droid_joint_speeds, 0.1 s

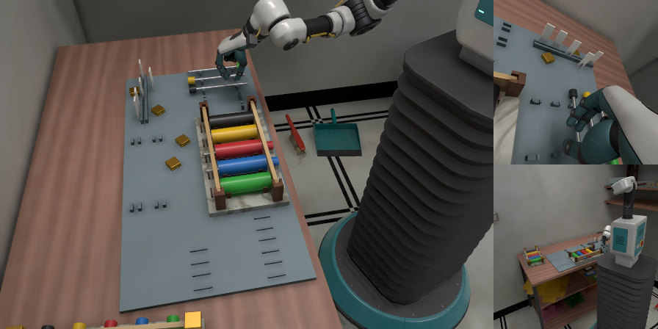R joints -1 39 110 9 -85 59, 417 -465 931, 0 0 -100, 66 -75 0, 16, tips 15 31 124, 23 62 125, 6 63 125, -10 40 66, -21 39 60. Torso joints 408. Base. Camera 873 416 1621, -34 -59 -73, -86 50 -1

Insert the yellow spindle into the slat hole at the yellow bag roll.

[0.41, -0.15, -0.56, -0.43, -0.43, 0.71, 0.83, 0.000, 0.000, 0.000, 0.000, 0.000, 0.000, 0.000, 0.000, 0.000, 0.000, 0.000, 0.000, 0.000, 0.000, 0.000, 0.000, 0.000, 0.000, 0.00]
